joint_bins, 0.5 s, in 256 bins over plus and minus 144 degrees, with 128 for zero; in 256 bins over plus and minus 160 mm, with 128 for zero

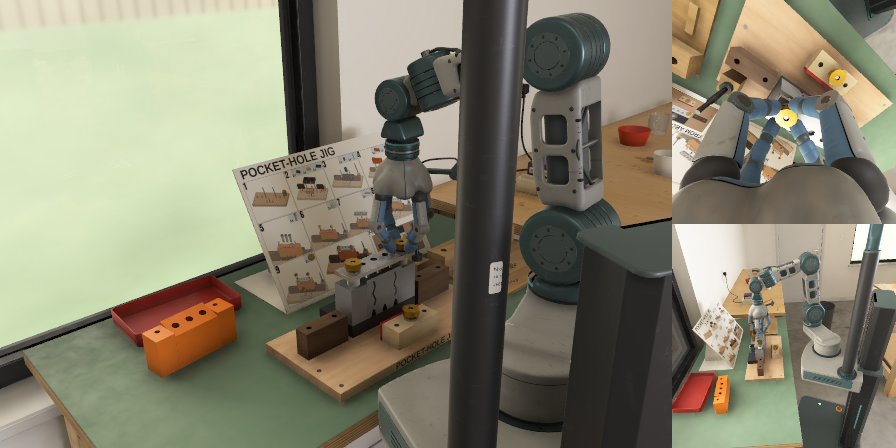R joints 48 -76 0 115 0 65 -74, 446 24 139, 0 0 -100, -22 98 0, 23, tips 0 -18 156, 22 0 158, 0 24 158, -19 0 157. Torso joints 585. Base. Camera -545 454 609, 89 -27 -37, -31 -95 -4

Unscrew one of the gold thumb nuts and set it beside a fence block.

129 127 128 127 128 128 74 14 128 127 129 128 129 128 128 128 128 128 129 129 128 128 128 128
